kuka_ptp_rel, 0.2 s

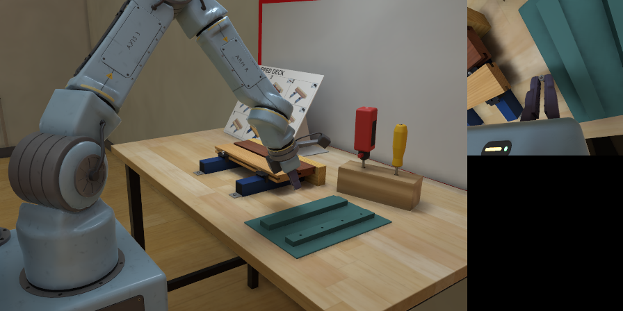R joints -33 42 -40 120 -78 -27 -57, 576 24 67, 42 0 -91, -30 -94 -14, 8. Torso joints 517. Base. Camera -52 -665 431, 52 80 -31, 84 -55 0

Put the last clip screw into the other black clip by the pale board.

PTP_REL {A1 -8.14, A2 2.27, A3 -5.89, A4 3.24, A5 17.47, A6 -3.01, A7 -13.23}
GRIP(0.0)
